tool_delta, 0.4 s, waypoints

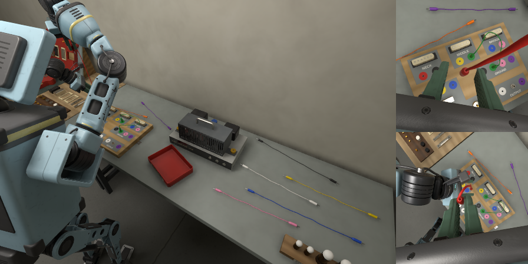R -564 359 920, -22 91 34, 84 0 54, 9. L -572 626 958, 53 81 23, 40 0 -92, 40. Base. Camera 864, -1 70 72, 100 1 0

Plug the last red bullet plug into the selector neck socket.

R500500500500500500491 L500500500500500500460 B500500500
